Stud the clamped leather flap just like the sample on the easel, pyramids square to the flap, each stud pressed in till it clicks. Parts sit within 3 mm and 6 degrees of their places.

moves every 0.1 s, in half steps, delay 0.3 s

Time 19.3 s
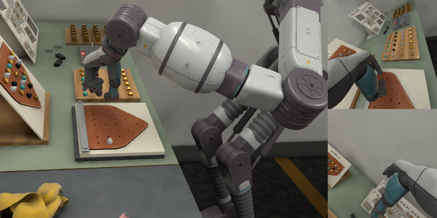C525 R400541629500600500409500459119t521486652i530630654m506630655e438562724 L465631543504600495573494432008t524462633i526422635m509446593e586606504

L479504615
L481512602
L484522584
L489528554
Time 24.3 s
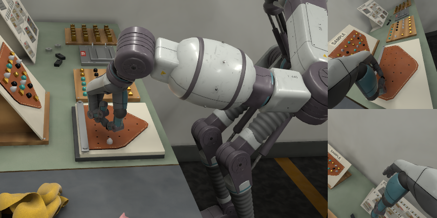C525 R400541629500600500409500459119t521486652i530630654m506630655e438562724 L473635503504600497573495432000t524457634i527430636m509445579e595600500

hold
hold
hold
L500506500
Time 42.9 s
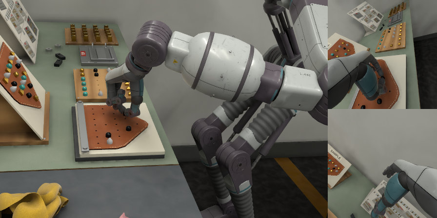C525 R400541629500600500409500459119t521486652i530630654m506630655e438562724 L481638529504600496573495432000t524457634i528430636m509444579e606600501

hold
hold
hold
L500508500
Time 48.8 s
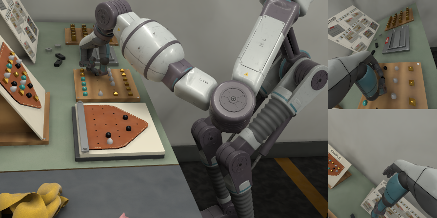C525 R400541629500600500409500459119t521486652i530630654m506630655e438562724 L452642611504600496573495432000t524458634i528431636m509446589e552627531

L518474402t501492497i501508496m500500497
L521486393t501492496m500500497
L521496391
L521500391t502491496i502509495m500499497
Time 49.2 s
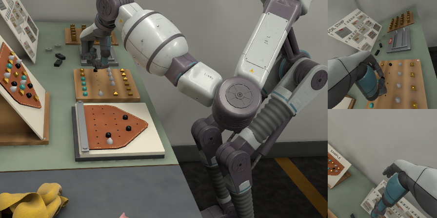C525 R400541629500600500409500459119t521486652i530630654m506630655e438562724 L454632600503600496573495432000t523458634i527431636m509446584e553622526

L519500392499502498500
L521500391
L521500393
L521500391m500499499
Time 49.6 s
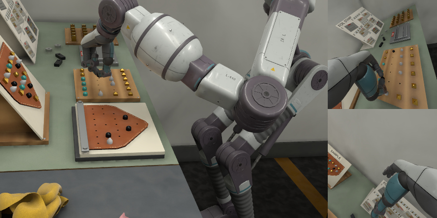C525 R400541629500600500409500459119t521486652i530630654m506630655e438562724 L457631581503600497573495432000t523458634i527431636m509445581e566617516

L519500392
L519500392
L519504400
L517506413
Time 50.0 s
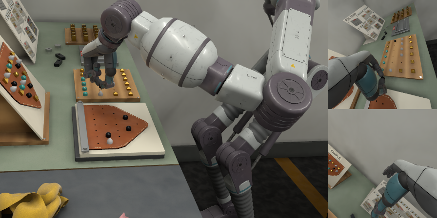C525 R400541629500600500409500459119t521486652i530630654m506630655e438562724 L462631556504600497572495431000t524458634i528431636m509444579e577611509

L512514438
L505516463
L502516487
L501512496
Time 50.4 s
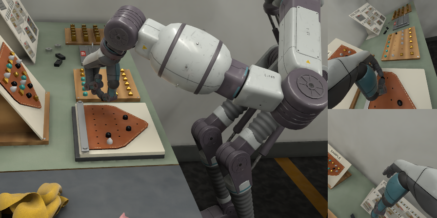C525 R400541629500600500409500459119t521486652i530630654m506630655e438562724 L466632537504600497572495431000t524458634i528431636m509444579e586606504

hold
L500504500
hold
hold
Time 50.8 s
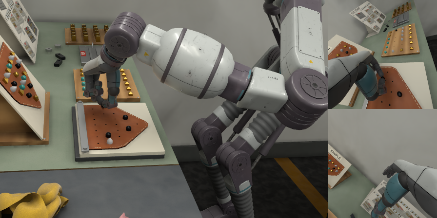C525 R400541629500600500409500459119t521486652i530630654m506630655e438562724 L466635534504600496572494431000t524458634i528431636m509444579e588606504

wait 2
L501508502
L501516502
L501518502
L500512500
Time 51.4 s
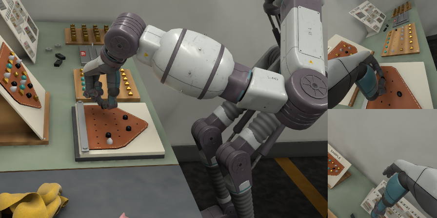C525 R400541629500600500409500459119t521486652i530630654m506630655e438562724 L466635534504600496572494431000t524458634i528431636m509444579e588606504

L498508501
L500508500
hold
hold
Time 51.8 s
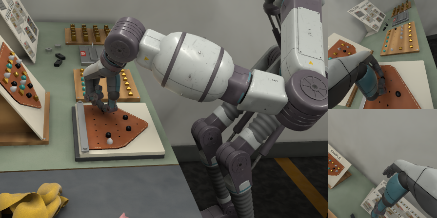C525 R400541629500600500409500459119t521486652i530630654m506630655e438562724 L466638534504600496572494431000t524458634i528431636m509444579e589607504

Lt502490495i501508495
hold
hold
L498508501
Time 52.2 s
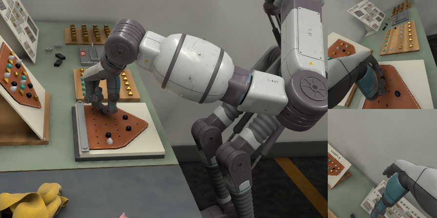C525 R400541629500600500409500459119t521486652i530630654m506630655e438562724 L466639534504600496572494431001t524458634i528431636m509444579e589607505

L498514501
L500518500
L500522500
hold
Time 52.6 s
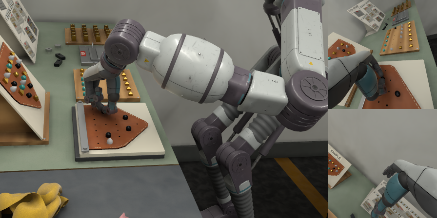C525 R400541629500600500409500459119t521486652i530630654m506630655e438562724 L466639534504600496572494431001t524458634i527431636m509444579e589608505

Li502508497
hold
hold
L501506502t500495498i500504498
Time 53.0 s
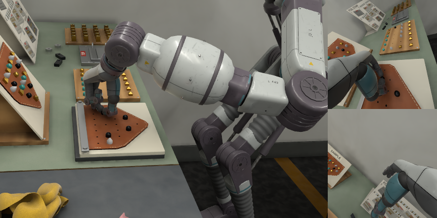C525 R400540629500600500409500459119t521486652i530630654m506630655e438562724 L466640534504600496572494431001t524459633i527431635m509444579e589608505

L501494502t499500500i499500500
L501484502t500501500
L501474504t500501500i500499500
L503464522500502500500t501502500i500498500m500500501
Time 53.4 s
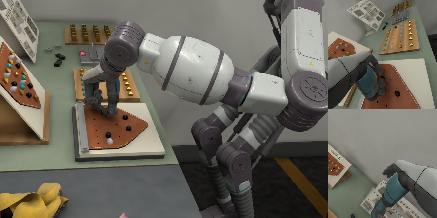C525 R400540629500600500409500459119t521486652i530630654m506630655e438562724 L466640534504600496572494431001t524459633i528431635m509444579e589608505

L504460547500506500500t500505500i499492500m500501506
L503468577500512500500t500504500i499492500m500500507e478498503
L505480599500514500500t500502500m500500507
L506492609500516500500t500499500m500500507
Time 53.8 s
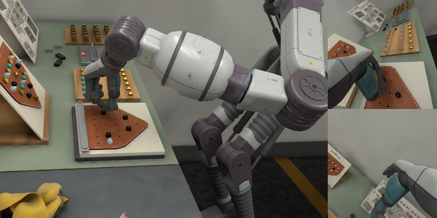C525 R400540629500600500409500459119t521486652i530630654m506630655e438562724 L467636536504600496572494431003t524460633i528430635m509444579e588607504

L507498611502516499500t500498500m500501506
L505500611502516499500i500499500m500501505
L505500611502516499500
L505500611500516500500
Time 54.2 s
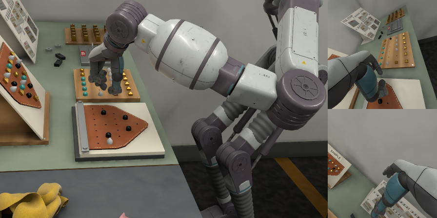C525 R400541629500600500409500459119t521486652i530630654m506630655e438562724 L467631554504600495566494425010t524463633i527423635m509444588e583608506

L508500613502516499500
L508500613502516499500
L507500611502516499500
L507500611500516500500
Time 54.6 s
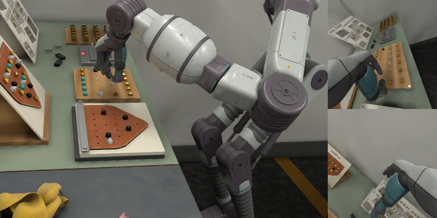C525 R400541629500600500409500459119t521486652i530630654m506630655e438562724 L469631576503600495557494418008t524462633i527422635m509445593e574613511

L507502611500514500500
L505500611501516502500
L506502607503516501500
L506512594502516499500
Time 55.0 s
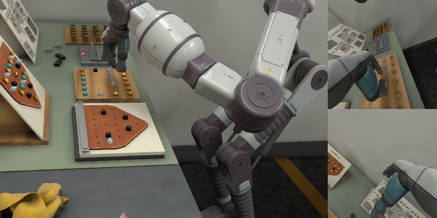C525 R400541629500600500409500459119t521486652i530630654m506630655e438562724 L470631598503600495548494412008t524462633i527422635m509445593e563618518

L505524576502514499500
L502528547500512500500
L502526520501510502500
L501516504
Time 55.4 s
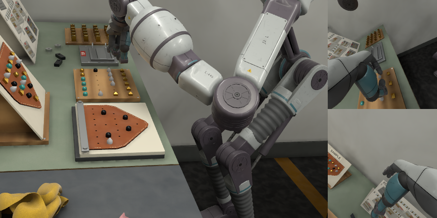C525 R400541629500600500409500459119t521486652i530630654m506630655e438562724 L471632619502600495538495408008t524462633i527422635m509445593e552623528

L502510499
hold
hold
L498502501
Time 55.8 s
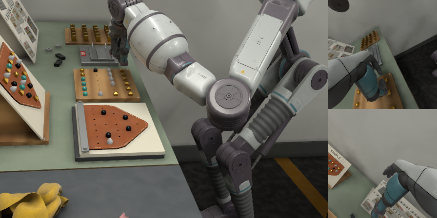C525 R400541629500600500409500459119t521486652i530630654m506630655e438562724 L471637626501600495532495405008t524462633i527422635m509445593e550625532

hold
hold
hold
L504508499
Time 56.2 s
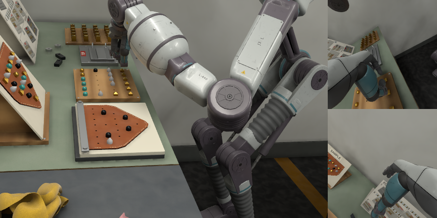C525 R400541629500600500409500459119t521486652i530630654m506630655e438562724 L471637626501600495532495405008t524462633i527422635m509445593e550626532

L506518498
L506524498
L502520499t500499500i500502500
L501514502t500495500i500505500
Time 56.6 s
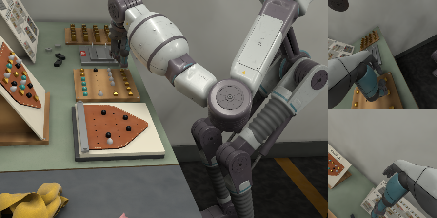C525 R400541629500600500409500459119t521486652i530630654m506630655e438562724 L471638626501600495532495405008t524462633i527422635m509445593e550626532

L501508502
L500504500i501505500
Lt500497500i501505500
Li501505500
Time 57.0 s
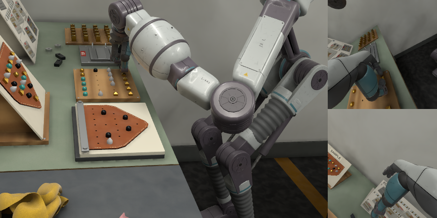C525 R400541629500600500409500459119t521486652i530630654m506630655e438562724 L472642625501600495532495405006t524460633i526424635m509445593e553627532

Lt500497500i500505500
Lt500500499i500502499
L500502500t501497497i501503497m500500497
Lt501495496i501505496m500501496
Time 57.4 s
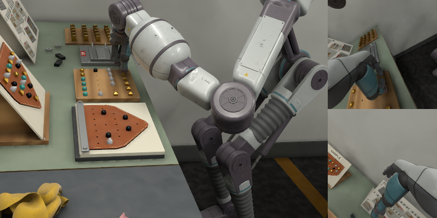C525 R400541629500600500409500459119t521486652i530630654m506630655e438562724 L472642625501600495532495405000t524457634i527429636m509445593e553627532

Lt501494497
Li501506497m500500496
L500498500m500500496
L500488500m500500496
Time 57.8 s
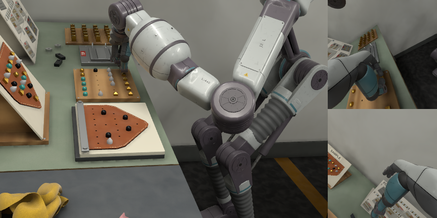C525 R400541629500600500409500459119t521486652i530630654m506630655e438562724 L472643625501600495532495405000t524457633i527430635m509445590e553627532

L501474496m500500496
L501456477
L500446452m500500496
L500452418
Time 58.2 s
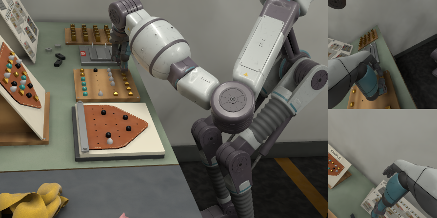C525 R400541629500600500409500459119t521486652i530630654m506630655e438562724 L472641625501600495532495405000t524457633i527429635m509446585e553627532

L501470395m500499497
L501488380
L500496379
L502500378499500498500
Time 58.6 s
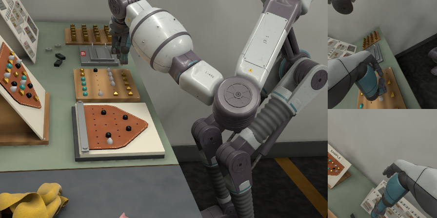C525 R400541629500600500409500459119t521486652i530630654m506630655e438562724 L472632614501600495532495405000t524457633i527429635m509446581e553622526

L502502378
L502502378
L500500379
L500500379
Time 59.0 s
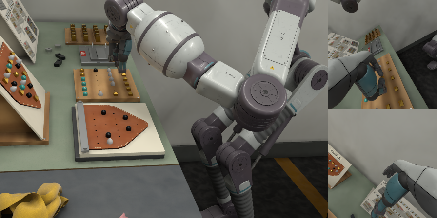C525 R400541629500600500409500459119t521486652i530630654m506630655e438562724 L473631590501600496532495405000t524457633i527429635m509445580e565616515

L500500379
L502500378
L503500380
L502504391
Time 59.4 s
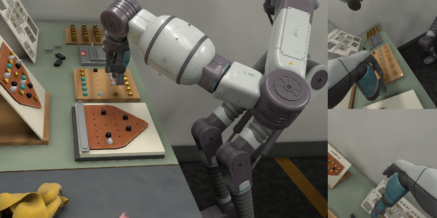C525 R400541629500600500409500459119t521486652i530630654m506630655e438562724 L473631566501600496532495405000t524457633i527429635m509445580e576609508

L501510408
L499516437
L500518466
L499516490
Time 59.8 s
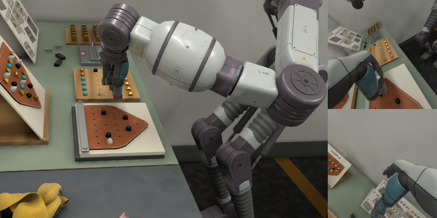C525 R400541629500600500409500459119t521486652i530630654m506630655e438562724 L474632543501600496532496405000t524457633i527429635m509445580e583604504

L499510498
hold
hold
hold
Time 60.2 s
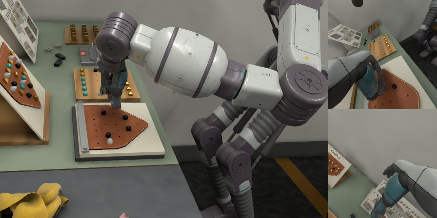C525 R400541629500600500409500459119t521486652i530630654m506630655e438562724 L473635536502600495532495405000t524457633i528430635m509445580e584603503

hold
L500502500
hold
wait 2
L501506502
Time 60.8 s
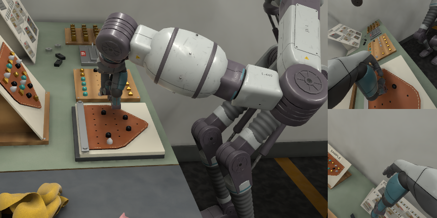C525 R400541629500600500409500459119t521486652i530630654m506630655e438562724 L473635536502600495532495405000t524457633i528430635m509445580e584603503

L501514502
L501516502
L500512500
L500508500
L500508500
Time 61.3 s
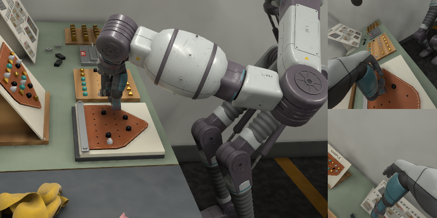C525 R400541629500600500409500459119t521486652i530630654m506630655e438562724 L474636536502600495532495405000t524457633i528430635m509445580e584604503

hold
hold
hold
L500506500
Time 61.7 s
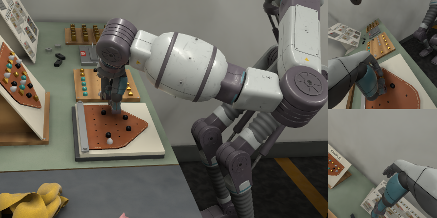C525 R400541629500600500409500459119t521486652i530630654m506630655e438562724 L474639536502600495532495405000t524457633i528430635m509445580e585605504

L500514500
L500520500
L500518500
L500520500
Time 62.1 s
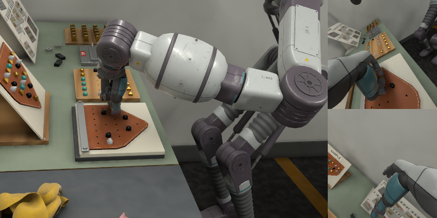C525 R400541629500600500409500459119t521486652i530630654m506630655e438562724 L474640536502600495532495405000t524457633i528430635m509445580e585605504

hold
L502516499
hold
hold
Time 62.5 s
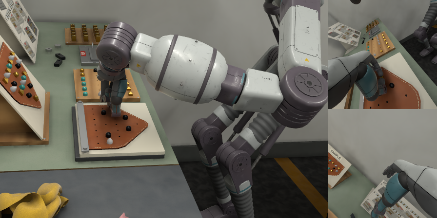C525 R400540629500600500409500459119t521486652i530630654m506630655e438562724 L473641536501600495532495405000t524458632i528430635m509445580e585605504

L502504499t500497499i500503499
L502494499t500501500i500501500
L500484500i500499500
L501472504
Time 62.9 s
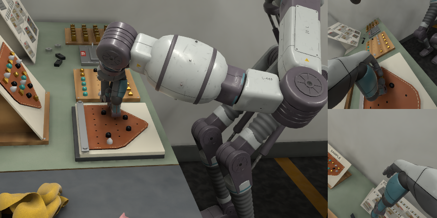C525 R400540629500600500409500459119t521486652i530630654m506630655e438562724 L474641536501600495532495405000t524458632i528430635m509445580e585605504

L501462523t500502500i500498499
L500460546t500504500i499493500m500501506
L498468576t500503501m500500507
L499480597i499495501m500500507e477510507
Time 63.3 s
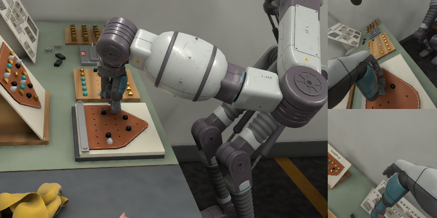C525 R400541629500600500409500459119t521486652i530630654m506630655e438562724 L474637537502600495532495405002t524459632i527429635m509445580e585605504

L501492611t500500501m500500507
L501496611m500501506
L501500611502500499500
L500500609m500500502
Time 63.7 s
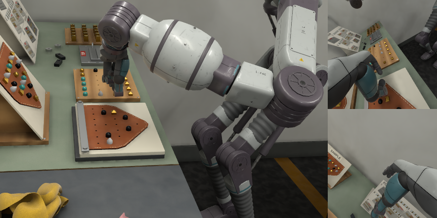C525 R400541629500600500409500459119t521486652i530630654m506630655e438562724 L474632550502600495532494405008t524462633i527423635m509445586e581605504

L501500611
L501500613
L501500613
L499500611
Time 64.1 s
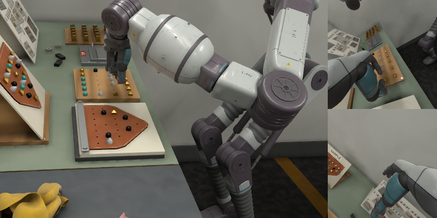C525 R400540629500600500409500459119t521486652i530630654m506630655e438562724 L474631572502600495532494405007t524462633i526422635m509446592e574610509

L499500611m500500501
L500506609
L502514594
L502522575
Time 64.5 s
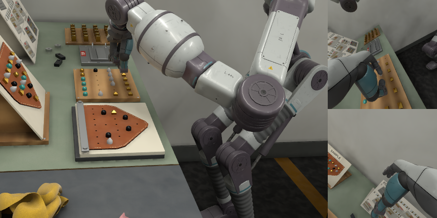C525 R400540629500600500409500459119t521486652i530630654m506630655e438562724 L474631597502600495532494405008t524462633i526422635m509446592e565616516

L502526546
L500524521
L499518504
L500510500
